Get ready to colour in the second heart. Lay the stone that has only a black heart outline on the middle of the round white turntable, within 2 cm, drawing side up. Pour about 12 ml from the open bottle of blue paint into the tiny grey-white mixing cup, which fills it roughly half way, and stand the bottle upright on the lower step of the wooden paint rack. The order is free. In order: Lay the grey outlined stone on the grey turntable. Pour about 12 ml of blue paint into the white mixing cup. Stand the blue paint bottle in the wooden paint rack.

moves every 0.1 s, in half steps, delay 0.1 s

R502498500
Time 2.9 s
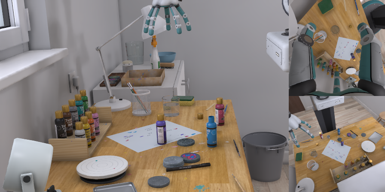C514 R520540677500600500487500401158t500410647i585472647m553573647r447573647l415472647e591438616

R503504486t500504500i496501500m498497500r502497500l504501500
R506516464500502500500t500507500i493502500m496494500r504494500l507502500
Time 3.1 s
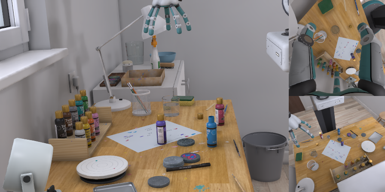C514 R520540676500600500487500401158t500411647i584472647m552572647r448572647l416472647e591438616

R507526442500504500500t500510500i491503500m494492500r506492500l509503500
R511532425500506500500t500510500i491503500m494492500r506492500l509503500
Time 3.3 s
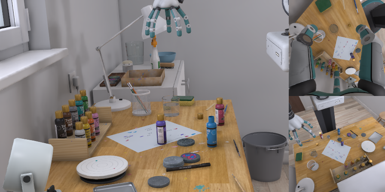C514 R520543670500600500485500401148t500418647i578474647m548566647r452566647l422474647e592436614

R512538415500506500500t500508500i491503500m494492500r506492500l509503500
R512540411500506500500t500506500i490503500m494492500r506492500l510503500
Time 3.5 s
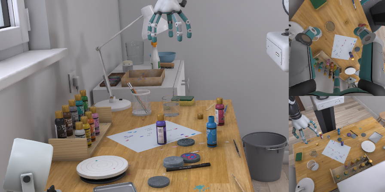C514 R521548661500600500483500401136t500424647i572476647m545561647r455561647l428476647e594435610

R510540411500506500500t500505500i490504500m494491500r506491500l510504500
R510540413500506502500t500506500i490504500m494491500r506491500l510504500
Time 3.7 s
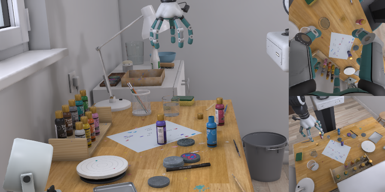C514 R522552651500600501481501402125t500427647i566478647m541556647r459556647l434478647e595434607

R512542413498508502500t500507500i490503500m494491500r506491500l510503500
R514540411498508500500t500507500i489503500m493491500r507491500l511503500
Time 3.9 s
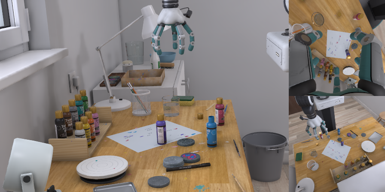C514 R523557641500600501478500403113t500432647i560481647m537551647r463551647l440481647e595433604

R512540411498506500500t500508500i489503500m493491500r507491500l511503500
R512540413500506500500t500508500i489504500m493491500r507491500l511504500
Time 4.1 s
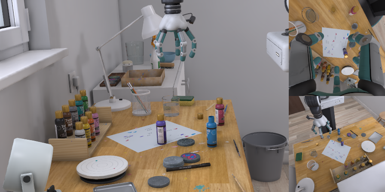C514 R524562631500600500475500403101t500436647i553482647m533545647r467545647l447482647e595432601

R512540413500506500500t500509500i495502500m497496500r503496500l505502500
R510540413498506500500t500508500i495502500m497496500r503496500l505502500
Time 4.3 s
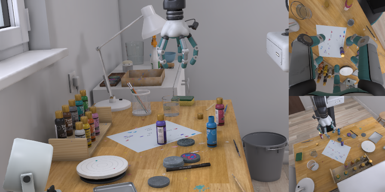C514 R525567622500600501473501404090t500442647i548484647m530541647r470541647l452484647e594432599

R510542413498506500500t500509500i496501500m498497500r502497500l504501500
R512542413498506502500t500505500
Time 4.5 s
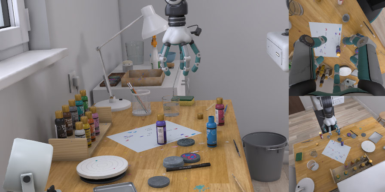C514 R526571612500600501471501404084t500447647i546485647m529539647r471539647l454485647e592433596

R512540415498506502500t500505500
R510536419498506500500t500504499i495502499m496495499r504495499l505502499
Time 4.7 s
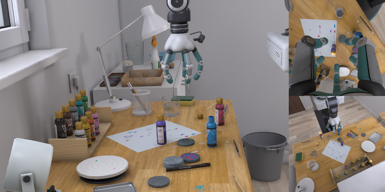C514 R527576602500600500468500405081t500450647i545485647m528538647r472538647l455485647e590434593

R507524444t500509498i488504497m492489497r508489497l513504497
R505510478500502500500t500502499i498501499m499498499r501498499l502501499
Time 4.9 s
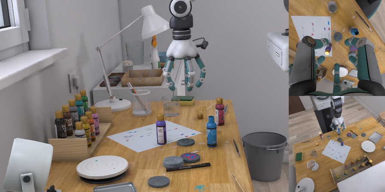C514 R528579595500600500467500406070t500454646i540487646m525534646r475534646l460487646e588434591

Rt500499501i504499501m503504501r497504501l496499501
R504498504t500497501
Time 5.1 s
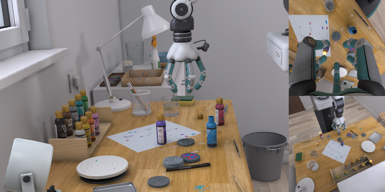C514 R528580595500600501466501406071t500455646i540487646m525534646r475534646l460487646e588434591

hold
R502502502m501501500r499501500
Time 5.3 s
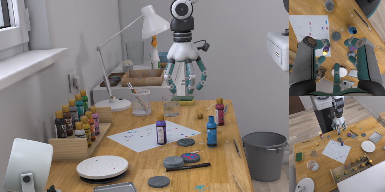C514 R528580595500600501466501406076t500453647i543486647m527537647r473537647l457486647e588434591

R502512502e500514502
R502526502e504528500
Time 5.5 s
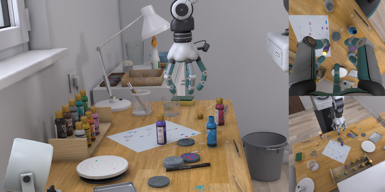C514 R528581595500600500466500406077t500453647i544486647m527537647r473537647l457486647e587436591

R502538502e502540500
R502546502e496544500
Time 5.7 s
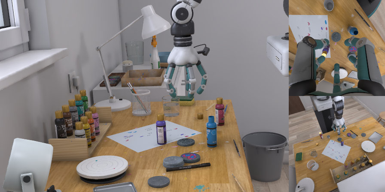C514 R528585595500600500466500406077t500453647i544486647m527537647r473537647l456486647e587440591

R502548502e494544500
R502546502e494544500
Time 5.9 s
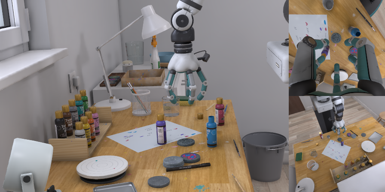C514 R528591595500600500466500406077t500453647i544486647m527537647r473537647l456486647e587445591

R502542502e498542500
R502538502e502540500
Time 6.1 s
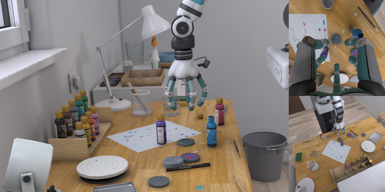C514 R528596595500600500466500406077t500453647i544486647m527537647r473537647l456486647e586450591

R502536500e502540500
R502536500e502540500
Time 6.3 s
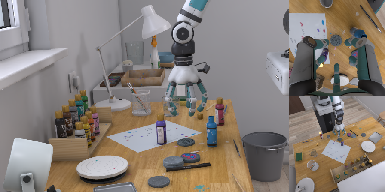C514 R528600595500600500466500406077t500453647i544486647m527537647r473537647l456486647e586454591

R502538502e502540500
R502540502e500542500
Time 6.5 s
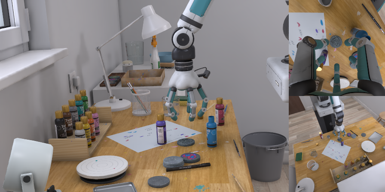C514 R528605595500600500466500406077t500453647i544486647m527537647r473537647l456486647e587459591

R502540502e500540500
R502536502e502540500
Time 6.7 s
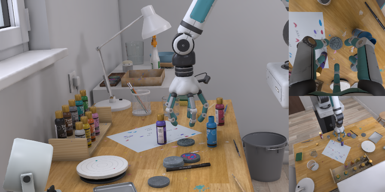C514 R528610595500600500466500406077t500453647i544486647m527537647r473537647l456486647e586463591

R502528502e510536500
R502518500e510526500
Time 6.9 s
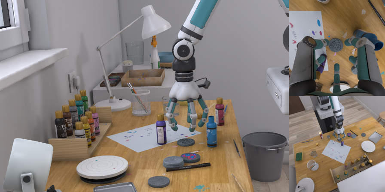C514 R528613595500600500466500406077t500453647i544486647m527537647r473537647l456486647e587466591

hold
hold
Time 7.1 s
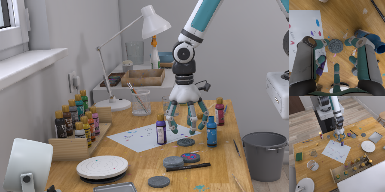C514 R528614595500600500466500406077t500453647i544486647m527537647r473537647l456486647e588469591

R502498502
hold
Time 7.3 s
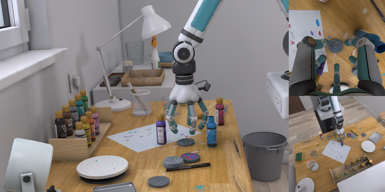C514 R528614595500600500466500406077t500453647i544486647m527537647r473537647l456486647e588469591

hold
R500520502t500503500i497501500m498498500r502498500l503501500
R498540502t500503499i495501499m497496499r503496499l505502499
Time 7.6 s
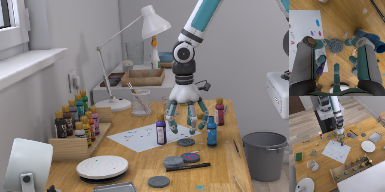C514 R528614595500600500466500406077t500453647i544486647m527537647r473537647l457486647e586470591

R498544504t500513496i481506494m488484494r512484494l519506494
R498538504t500502500i499500500m499499500r501499500l501500500
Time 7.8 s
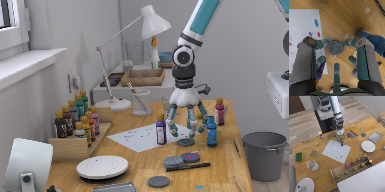C514 R528620595500600500466501406070t500456646i540487646m525534646r475534646l460487646e582472592

R500532502t500506499i492503498m495493498r505493498l508502498
R500524502t500496502i508497502m505506502r495506502l492497502
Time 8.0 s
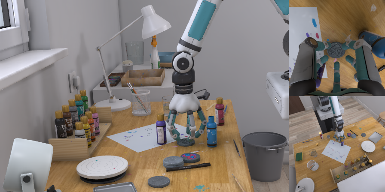C514 R527624595500600500466501406059t500461645i534489645m521529645r479529645l466489645e578474592

R500518502
R500516502i507498502m504506502r496506502l492498502
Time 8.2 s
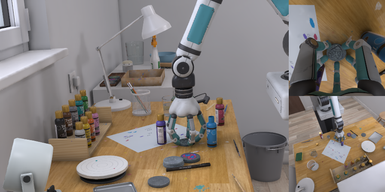C514 R527626595500600500466501406060t500460646i536488645m522530645r478530645l464488645e577475592

hold
Rt500497501i504499502m502504502r497504502l495499502
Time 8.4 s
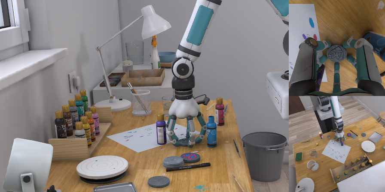C514 R527626595500600501466501406063t500460646i537488645m523531645r477532645l462488645e576475592

R502512500i505498502m502505502
Rt500496501i506498502r497505502l494498502
Rt500498500i503499501m501503501r498503501l497499501
R502510500t500500501m501503502r498502502
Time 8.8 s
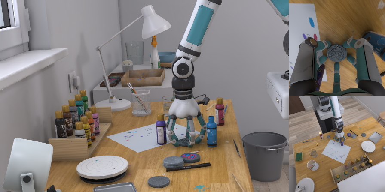C514 R527626595500600500466500406065t500458646i538487646m524531646r477532646l462487646e577475592

R504506500t500502500i498501500m498499500r501499500l502501500
Rt500506499i493502499m495495499r504494499l507503499
R502504500t500507498i491503498m494493498r505493498l509503498
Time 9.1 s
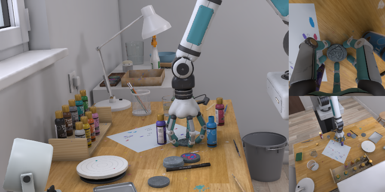C514 R527626595500600500466500406064t500459647i538487646m524531646r477532646l462487646e577475592

R502484502t500507498i492503498r505493498l508503498
R502458502i493502498m496495498l507502498
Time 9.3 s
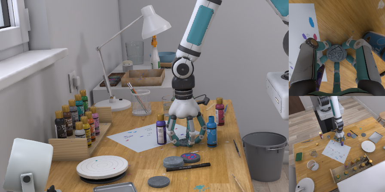C514 R527626595500600500466500406056t500462646i534489645m521528645r479529645l466489646e578474592

R502430500
R498410496498502500500
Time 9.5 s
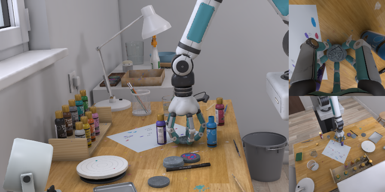C514 R527621595500600500466500406056t500463646i534489645m521528645r479529645l466489645e584471591

R490400490498506500500
R481400485500512500500
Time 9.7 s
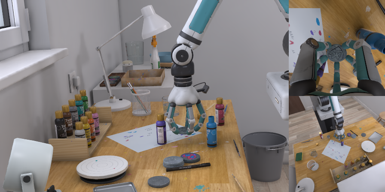C514 R526610595500600500465500406056t500463646i534489645m520528645r479529645l466489645e592467591

R465412472500522500500
R448428456500530500500
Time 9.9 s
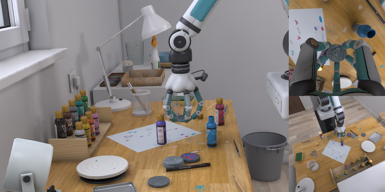C514 R524599592500600500460500408056t500463646i534489645m520528645r479529645l466489645e597465589

R431456445500536500500
R423482438500542500500
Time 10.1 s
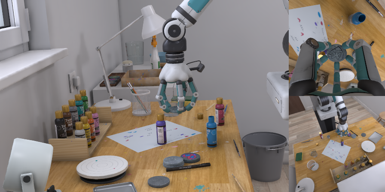C514 R517592587499600500449500414056t500463646i534489645m520528645r479529645l466489645e595466588

R419496434498546500500
R419500434498546500500
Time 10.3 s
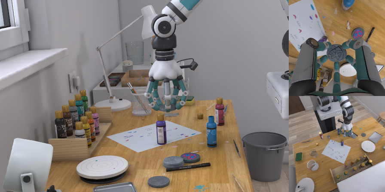C514 R508591579500600501435501424056t500463646i534489645m520528645r479529645l466489645e588469585

R421500436498546500500
R421498436498546502500
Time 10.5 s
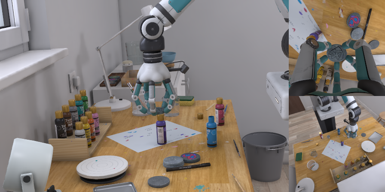C514 R499592572501600500422501437056t500463646i534489645m520528645r479529645l466489645e580473582

R421496436500546502500
R421498434500544502500
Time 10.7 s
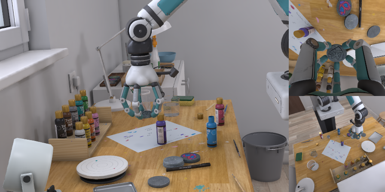C514 R489591565500600500413500452056t500463646i534489645m520528645r479529645l466489645e574477579

R421500436498544502500
R423502438498544502500
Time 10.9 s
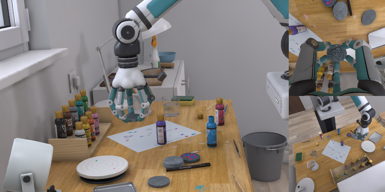C514 R480592557500600501406501467056t500463646i534489645m520528645r479529645l466489645e567483576

R433516445498538502500
R446534454500532502500
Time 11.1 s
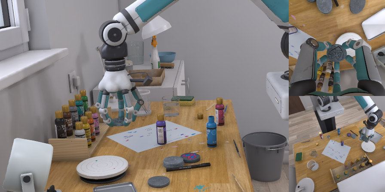C514 R472592550500600500401500483056t500463646i534489645m520528645r479529645l466489645e561490572

R461548470500524500500
R475552481498514502500
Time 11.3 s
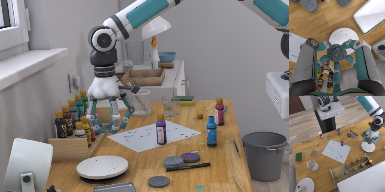C514 R466597545500600501400500494056t500463646i534489645m520528645r479529645l466489645e556496570

R485548489498508502500
R490540490500506502500
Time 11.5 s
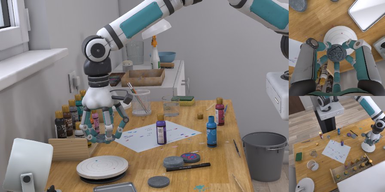C514 R464603544500600500400500499056t500463646i534489645m520528645r479529645l466489645e553500569

R492532492500506500500
R496524494
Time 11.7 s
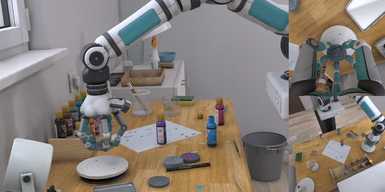C514 R462608542500600501400500501056t500463646i534489645m520528645r479529645l466489645e551503568

R498512500498502502500
hold
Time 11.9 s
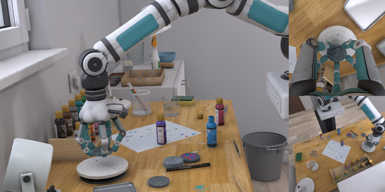C514 R462610542500600500400500502056t500463646i534489645m520528645r479529645l466489645e551504568

R502496502
Ri493501498m497495498r504495498
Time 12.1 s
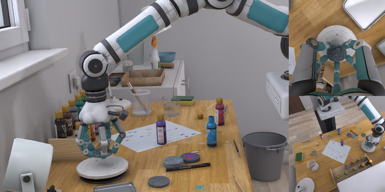C514 R461610542500600500400500503056t500463646i534489645m520528645r479529645l466489645e551504568

hold
hold
R504496502
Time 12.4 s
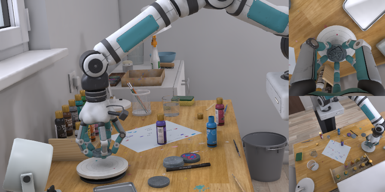C514 R461610542500600500400500503056t500463646i534489645m521528645r479528645l466489645e551504568

R504494504
hold
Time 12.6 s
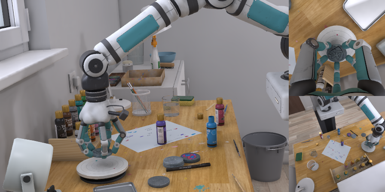C514 R462610542500600500400500503056t500463646i534489645m521528645r479528645l466489645e551504568

hold
hold
R502514502
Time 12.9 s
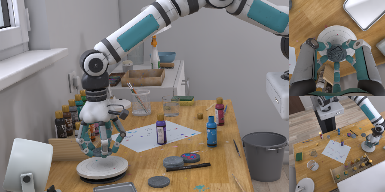C514 R462610542500600500400500503056t500463646i534489645m521528645r479528645l466489645e551504568

R500530502
R500532502
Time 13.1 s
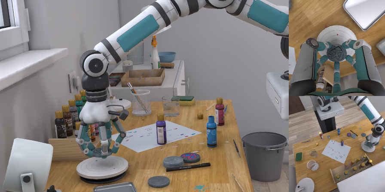C514 R462611542500600500400500503056t500463646i534489645m521528645r479528645l466489645e551504568

R500524502
R502518502
